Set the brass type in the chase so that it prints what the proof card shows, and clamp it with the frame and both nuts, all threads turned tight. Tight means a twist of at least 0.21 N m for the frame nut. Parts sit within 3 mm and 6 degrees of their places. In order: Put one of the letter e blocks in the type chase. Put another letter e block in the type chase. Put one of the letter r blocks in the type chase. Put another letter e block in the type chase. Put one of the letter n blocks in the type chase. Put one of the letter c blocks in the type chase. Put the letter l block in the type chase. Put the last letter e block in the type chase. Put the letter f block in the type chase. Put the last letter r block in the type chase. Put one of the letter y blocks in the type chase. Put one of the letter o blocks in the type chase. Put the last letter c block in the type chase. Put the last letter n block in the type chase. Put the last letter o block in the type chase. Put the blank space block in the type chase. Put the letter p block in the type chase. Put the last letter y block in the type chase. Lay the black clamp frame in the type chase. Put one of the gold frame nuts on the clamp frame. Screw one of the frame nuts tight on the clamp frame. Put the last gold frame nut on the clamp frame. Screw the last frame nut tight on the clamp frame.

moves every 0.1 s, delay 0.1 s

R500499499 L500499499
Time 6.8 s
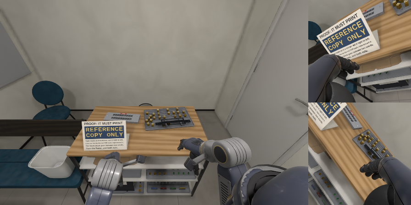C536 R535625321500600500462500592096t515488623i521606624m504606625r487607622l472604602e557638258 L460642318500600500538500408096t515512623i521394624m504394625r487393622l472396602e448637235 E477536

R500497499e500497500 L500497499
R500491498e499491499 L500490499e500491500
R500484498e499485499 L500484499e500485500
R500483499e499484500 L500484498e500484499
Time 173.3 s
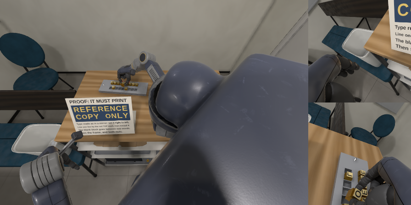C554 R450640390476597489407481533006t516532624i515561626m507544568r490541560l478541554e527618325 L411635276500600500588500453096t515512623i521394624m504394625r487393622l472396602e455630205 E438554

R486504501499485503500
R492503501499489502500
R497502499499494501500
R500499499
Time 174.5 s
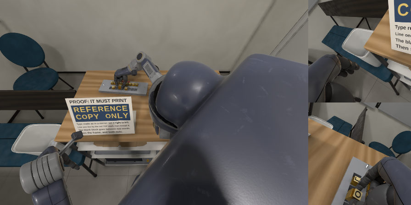C554 R445647391475595482404477513006t515531625i515560626m507544568r490541560l478541554e520612333 L411635276500600500588500453096t515512623i521394624m504394625r487393622l472396602e455630205 E438554

R502501500
R504500502501500499500
R501499500505500493500
R498500496510500487500e504498502
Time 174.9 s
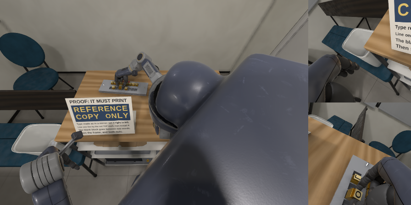C554 R445648391477596483403479513006t515532625i515561626m507544568r490541560l478541554e520612333 L411635276500600500588500453096t515512623i521394624m504394625r487393622l472396602e455630205 E438554

R496502495510500484500
R495503496507500485500
R496504497503500491500
R499503498501500497500
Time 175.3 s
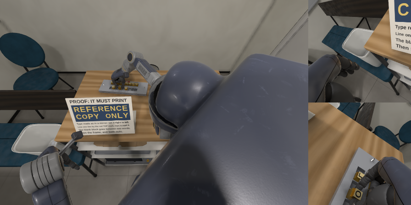C554 R444650391498600495401498511006t515532625i515561626m507544568r490541560l478541554e521610335 L411635277500600500588500453096t515512623i521394624m504394625r487393622l472396602e455630205 E438554

hold
hold
hold
R500499499t500503499i500496499
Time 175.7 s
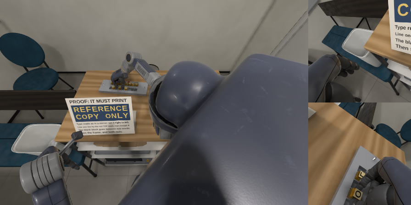C554 R444650390499600495401499511006t515532625i515561626m507544568r490541560l478541554e520610335 L411635276500600500588500453096t515512623i521394624m504394625r487393622l472396602e455630205 E438554

Rt501500500i500499500
Rt500499500i500502500
Rt500497500i500503500
Rt500496500i500504500
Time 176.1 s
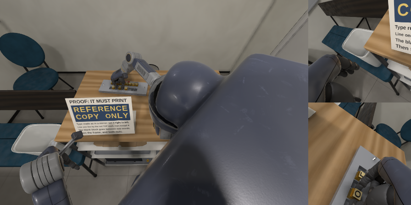C554 R443650390499600495401499511008t515530625i515563626m507544568r490541560l478541554e520610335 L411635276500600500588500453096t515512623i521394624m504394625r487393622l472396602e455630205 E438554

Rt500496500i500504500m500500502r500500502l500500501
Rr500499503l501499503
Rm500500502r500498503l500499504
Rm500500502r500499503l501499503
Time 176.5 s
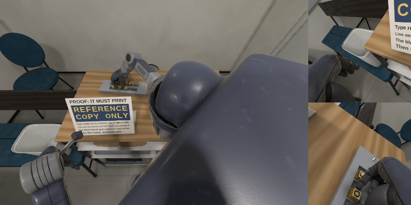C554 R443650390499600495401499511014t515527625i515567626m507544569r490541562l479540556e520610335 L411635276500600500588500453096t515512623i521394624m504394625r487393622l472396602e455630205 E438554

Ri500499500m500500502l500500502
R501496499m500500502r500500502
R501492499t500501499i500499499m500500502r500500502l500500501
R500486499
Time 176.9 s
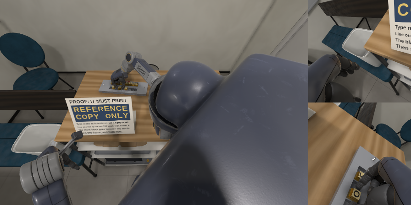C554 R444649390499600495401499511013t515527625i516566626m507544572r490540565l478540559e520610336 L411635276500600500588500453096t515512623i521394624m504394625r487393622l472396602e455630205 E438554

R500480498m500500502
R504481498500502500500
R510487499500507500500
R517492499500512500500
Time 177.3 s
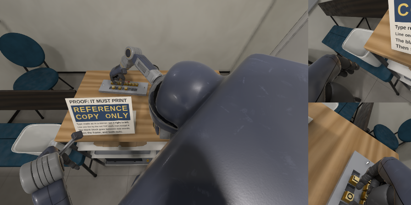C554 R445642390499600495401499516012t515528624i516566625m507544574r490540566l478539559e522609336 L411635276500600500588500453096t515512623i521394624m504394625r487393622l472396602e455630205 E438554

R524494498500516500500
R529495498500520500500
R533495498500524499500e518514478
R535496499500527499500
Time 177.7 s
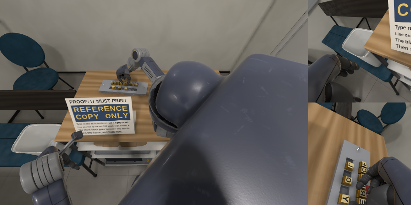C554 R456640390497600496408499540012t515528624i516566625m507544574r490540566l478539559e527614329 L411635276500600500588500453096t515512623i521394624m504394625r487393622l472396602e455630205 E438554

R536497499501528499500
R536498499501528499500
R536498499500529499500
R536498499500529499500
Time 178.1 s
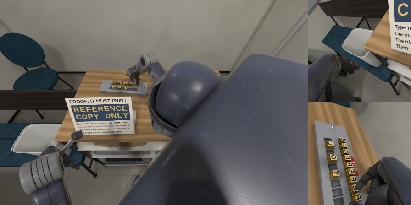C554 R472639390497600498434499575012t515528624i516566625m507544574r490540566l478539559e531621317 L411635277500600500588500453096t515512623i521394624m504394625r487393622l472396602e455630205 E438554

R536499499500529499500
R536499498500529499500
R536499498500529499500e497506485
R536500499500529499500e498504489
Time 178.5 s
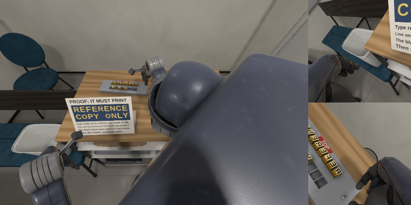C554 R487639390496600500473499596012t515528624i516566625m507544574r490540566l478539559e530626307 L411635277500600500588500453096t515512623i521394624m504394625r487393622l472396602e455630205 E438554

R536501499500529499500
R536500499499529498500
R536500499499529498500
R536501499500530499500
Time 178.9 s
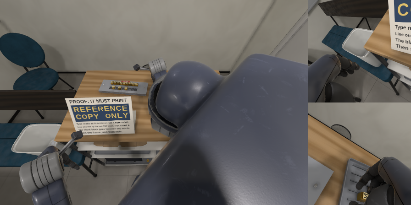C554 R506639390498600501524500597012t515528624i516566625m507544574r490540566l478539559e528628303 L411635277500600500588500453096t515512623i521394624m504394625r487393622l472396602e455630205 E438554

R535502499500529499500
R535501499499529499500e503497507
R536501499499529499500e505496510
R537502499500529499500e504496511
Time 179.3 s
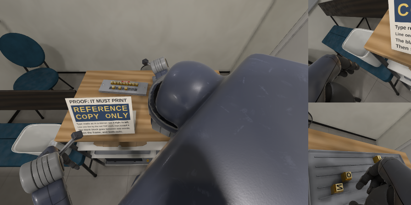C554 R519640390499600501560500580012t515528624i516566625m507544574r490540566l478539559e528628304 L411635277500600500588500453096t515512623i521394624m504394625r487393622l472396602e455630205 E438554

R535502499500529499500
R534502499499529499500
R534503499499528500500
R530503499500525500500
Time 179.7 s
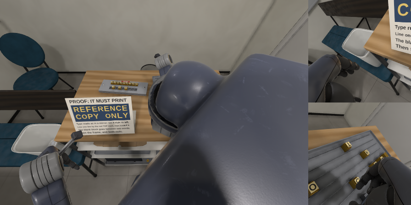C554 R535641390500600500589500546012t515528624i516566625m507544574r490540566l478539559e529626309 L411635277500600500588500453096t515512623i521394624m504394625r487393622l472396602e455630205 E438554

R525504499500522500500
R518504499499517499500
R511504499499513499500
R506503499500509500500
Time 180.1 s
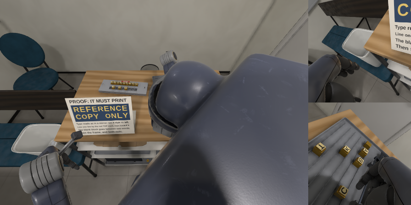C554 R545643390500600500599500517012t515528624i516566625m507544574r490540566l478539559e530623314 L411635277500600500588500453096t515512623i521394624m504394625r487393622l472396602e455630205 E438554

hold
hold
hold
R500505505
R500510511500499500500
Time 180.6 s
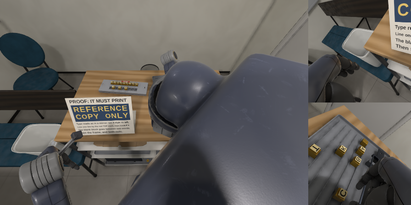C554 R546644390500600500599500512012t515528624i516566625m507544574r490540566l478539559e530623315 L411635277500600500588500453096t515512623i521394624m504394625r487393622l472396602e455630205 E438554

R499512510e502496505
R499513505
R500511501
R500508499
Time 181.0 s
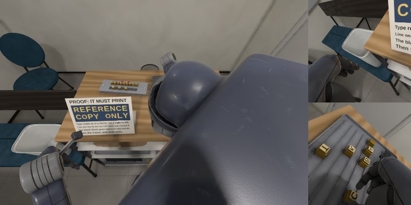C554 R545650394500600499599500512012t515528624i516566625m507544574r490540566l478539559e530622316 L411635276500600500588500453096t515512623i521394624m504394625r487393622l472396602e455630205 E438554

R500504499
hold
hold
R501499499t500502500i500497500
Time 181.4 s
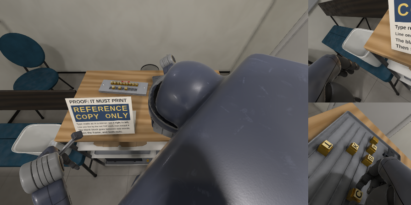C554 R545652394500600500599500512012t515528624i516566625m507544574r490540566l478539559e530622316 L411635277500600500588500453096t515512623i521394624m504394625r487393622l472396602e455630205 E438554

Rt500508500
Rt500503500i500496500
Rt500500501i500496500
Rt500496500i500496500
Rt500499500i499500500
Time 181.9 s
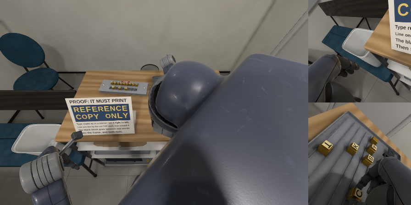C554 R545652394500600500599500512008t515531624i516562625m507544574r490540566l478539559e530622316 L411635277500600500588500453096t515512623i521394624m504394625r487393622l472396602e455630205 E438554

Rt500505499i500497499m500500499r500501499l500500499
Rm500500497r500500497l500500498
Rt500506499i500496499l501500497
Ri501496499m500500497r500500497
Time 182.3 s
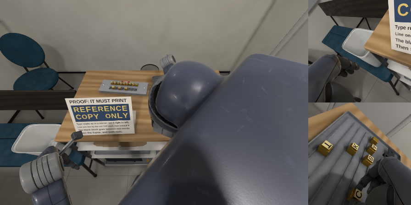C554 R545652394500600500599500512007t515531624i515561625m507544573r490540565l478540558e530622316 L411635277500600500588500453096t515512623i521394624m504394625r487393622l472396602e455630205 E438554

Rm500500497r500500497l501500498
Rm500500497r500501498l500501498
Rr500501498
R500498499
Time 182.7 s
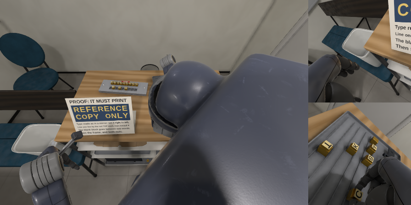C554 R545652394500600500599500512006t515531624i516561625m507544569r490540561l479540555e530622316 L411635277500600500588500453096t515512623i521394624m504394625r487393622l472396602e455630205 E438554

R500494499
R500489499
R501482499
R500478499
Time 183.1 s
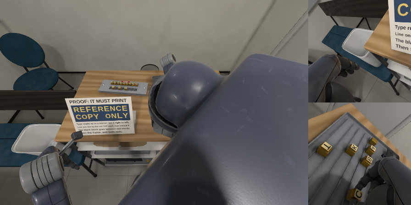C554 R545650394500600500599500512006t515531624i516561625m507544568r490541560l479541555e530622316 L411635276500600500588500453096t515512623i521394624m504394625r487393622l472396602e455630205 E438554

R496483498500496500500
R492489498501491499500
R487493497501486499500
R481494496502482499500
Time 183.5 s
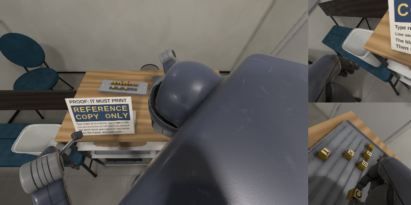C554 R544643394501600500598499519006t515531624i516561625m507544568r490541560l479541555e530622317 L411635276500600500588500453096t515512623i521394624m504394625r487393622l472396602e455630205 E438554

R477494496503477499500e500508483
R475494496503474499500
R475495496503472500500t502505499i500496499m500500499
R474496496503471500500
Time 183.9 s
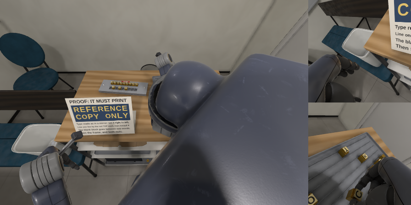C554 R534641393502600504586496550006t515531624i516561625m507544568r490541560l479541555e530625310 L411635276500600500588500453096t515512623i521394624m504394625r487393622l472396602e455630205 E438554

R474496496503471500500e490509477
R475497496503471500500e488508478
R475497496503471501500e487507480
R475497495503471501500e489506482
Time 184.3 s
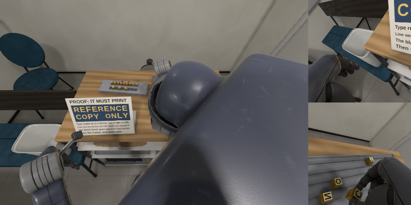C554 R522640392499600508556493583006t516532624i515561625m507544567r490541560l479541555e526629300 L411635277500600500588500453096t515512623i521394624m504394625r487393622l472396602e455630205 E438554

R475498495503470502500e490505486
R476498496503471502500t500504499
R475498497503471502500
R475498497503471502500
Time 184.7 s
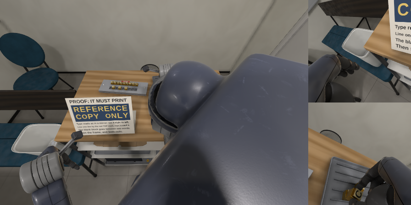C554 R510639391493599511514490599006t516532624i515561625m507544567r490541560l479541555e522631294 L411635277500600500588500453096t515512623i521394624m504394625r487393622l472396602e455630205 E438554

R476498496502471503500e499499503
R475498496502470503500
R474499497502470503500
R475500497501471503500
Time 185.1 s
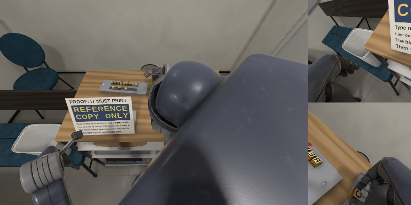C554 R497639390483598509465486592006t516532624i515561625m507544567r490541560l479541555e522630297 L411635277500600500588500453096t515512623i521394624m504394625r487393622l472396602e455630205 E438554

R475500497500471504500
R475500497500470504500
R475500497500470504500
R475501497500471503500t499504499i501495499
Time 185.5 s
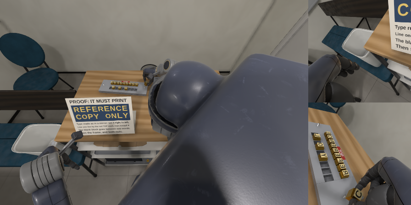C554 R486639389477597500428483568006t516532624i515561625m507544567r490541560l479541555e526627307 L411635277500600500588500453096t515512623i521394624m504394625r487393622l472396602e455630205 E438554

R475501498500472503500
R477502498499473503500
R481502498499477503500
R485503498499481503500
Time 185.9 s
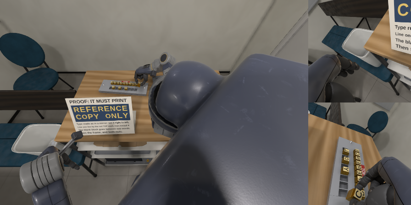C554 R476640388475596489409480536006t515532624i516561626m507544567r490541560l479541555e528622317 L411635277500600500588500453096t515512623i521394624m504394625r487393622l472396602e455630205 E438554

R490503498499485502500e501488519
R495503498500489501500
R498501499500494501500
hold
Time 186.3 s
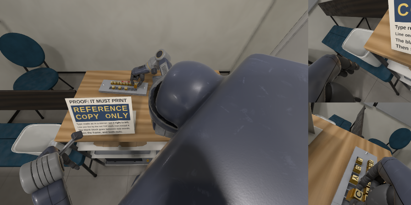C554 R471642388476595482403478514006t515532624i516561626m507544567r490541560l479541555e528617325 L411635276500600500588500453096t515512623i521394624m504394625r487393622l472396602e455630205 E438554

hold
hold
R501505499500503499500
R501511498499504499500
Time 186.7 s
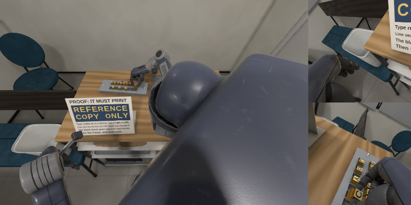C554 R470642388475595482403477513006t515532624i516561626m507544567r490541560l479541555e527618325 L411635276500600500588500453096t515512623i521394624m504394625r487393622l472396602e455630205 E438554

R501511498
R501508499500501500500
R501505499
R501503499
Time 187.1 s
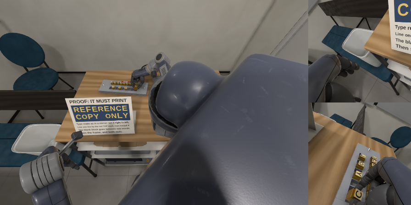C554 R471647388475595481404478516006t515532624i516561626m507544567r490541560l479541555e527619323 L411635276500600500588500453096t515512623i521394624m504394625r487393622l472396602e455630205 E438554

R502501501
R504500502501500499500
R501500500505500493500
R497501496510500487500
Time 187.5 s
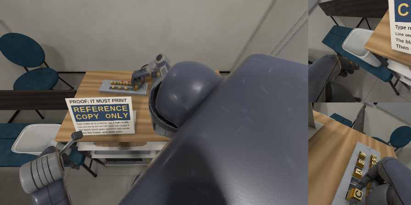C554 R472648389477596483403480516006t515532624i516561626m507544567r490541560l479541555e527619324 L411635277500600500588500453096t515512623i521394624m504394625r487393622l472396602e455630205 E438554

R495502495509500485500
R495504496506500485500t502504499i500496498
R496504497504500491500
R498504498501500497500
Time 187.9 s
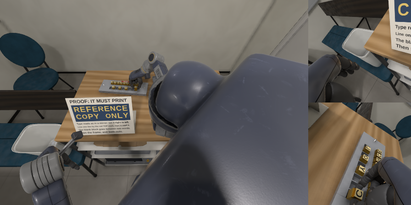C554 R470649388497600494401498514006t515532624i516561625m507544567r490541560l479541555e527619323 L411635277500600500588500453096t515512623i521394624m504394625r487393622l472396602e455630205 E438554

hold
hold
R500500498
hold
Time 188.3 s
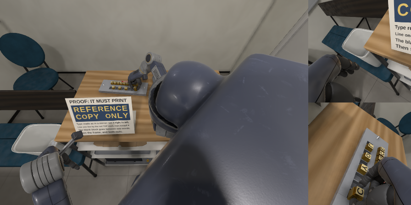C554 R470650388499600495401500514006t516532624i515562625m507544567r490541560l479541555e526619323 L411635277500600500588500453096t515512623i521394624m504394625r487393622l472396602e455630205 E438554

hold
R501498498
R501495498t500503499
R500492499
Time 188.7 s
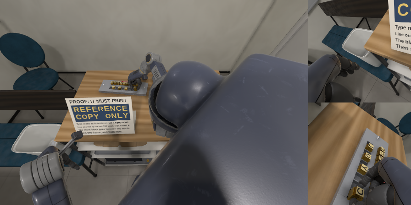C554 R470650387500600494401500514006t516532624i515562625m507544567r490541560l479541555e526619323 L411635277500600500588500453096t515512623i521394624m504394625r487393622l472396602e455630205 E438554

R500488499
R500483498
R500480498
R500486499
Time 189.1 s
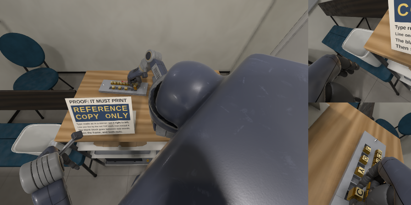C554 R470645387499600494401500514007t516531624i515561625m507544567r490541560l479541555e526619324 L411635276500600500588500453096t515512623i521394624m504394625r487393622l472396602e455630205 E438554

hold
hold
hold
R503495502501500501500
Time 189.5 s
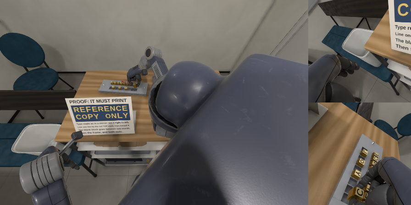C554 R470642387499600494401500514007t516531624i515561625m507544567r490541560l479541555e526618325 L411635276500600500588500453096t515512623i521394624m504394625r487393622l472396602e455630205 E438554

R506491507501500503500
R510491514501500504500
R514494521501500504500e506489513
R518496529501500504500e507485517
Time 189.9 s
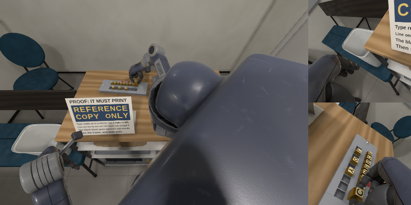C554 R473639392495600496401496514007t516531624i515561625m507544567r490541560l479541555e527616327 L411635277500600500588500453096t515512623i521394624m504394625r487393622l472396602e455630205 E438554

R522498534501500504500e505482519
R523501535501500505500e503480520
R521504533501501505500e501479519
R518506527502501504500
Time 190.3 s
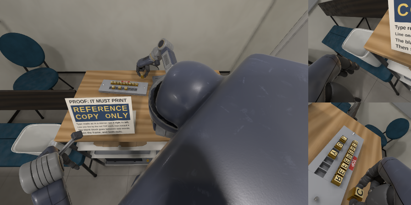C554 R483640409487599496402488514007t516531624i515561625m507544567r490541560l479541555e529606337 L411635276500600500588500453096t515512623i521394624m504394625r487393622l472396602e455630205 E438554

R515507521502500504500t499504499i501495499
R510507513501500504500
R505507507501501503500
R502513502
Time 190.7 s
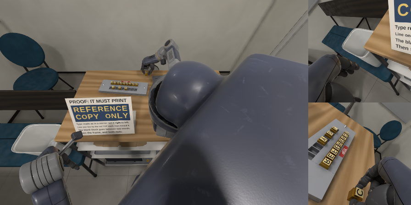C554 R487643416482598498403482514007t515531624i516561625m507544567r490541560l479541555e529601341 L411635276500600500588500453096t515512623i521394624m504394625r487393622l472396602e455630205 E438554

R501518499501500500500
R501518499
R500514499
R500509498
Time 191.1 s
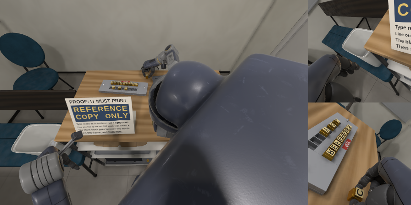C554 R487652417481598498403482515007t515531624i516561625m507544567r490541560l479541555e527601342 L411635276500600500588500453096t515512623i521394624m504394625r487393622l472396602e455630205 E438554

R501505498
R501502498
R500500499
hold
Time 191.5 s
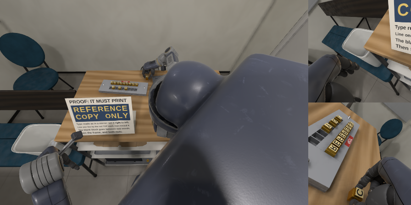C554 R487654417481598499403482515007t515531624i516561625m507544567r490541560l479541555e527602341 L411635276500600500588500453096t515512623i521394624m504394625r487393622l472396602e455630205 E438554

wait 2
R501499498
Rt501504499i500497499
Rt500501500i500499500
Rt500499500i500501500
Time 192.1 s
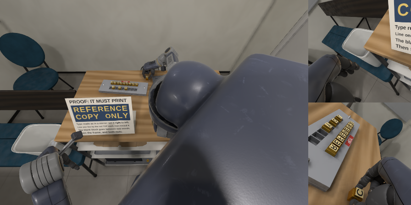C554 R487654417481598499403482515007t515531624i516561625m507544567r490541560l479541555e527602341 L411635276500600500588500453096t515512623i521394624m504394625r487393622l472396602e455630205 E438554

Rt500498500i500502500
Rt500497500i500503500
Rt500496500i500504500
Rm500500502r500500501l500500501
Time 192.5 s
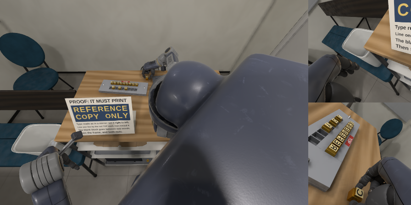C554 R487654417481598499403482515011t515528624i516564625m507544567r490541560l479541555e527602341 L411635276500600500588500453096t515512623i521394624m504394625r487393622l472396602e455630205 E438554

Ri499503500m500499503r500500502l500499502
R500498499t500499500m499499505r500499503l500498503
R500494499r500499503
R500489498i500501500l500500502
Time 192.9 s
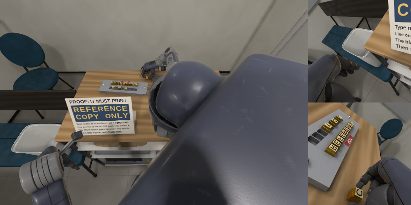C554 R487654417481598499403482515014t515526624i515568625m506543571r491540563l478539557e527601342 L411635276500600500588500453096t515512623i521394624m504394625r487393622l472396602e455630205 E438554

R501483498m500500502r500500502
R501480498l501500502
R500485499500504500500
R500493498500509499500m500501501r499500501
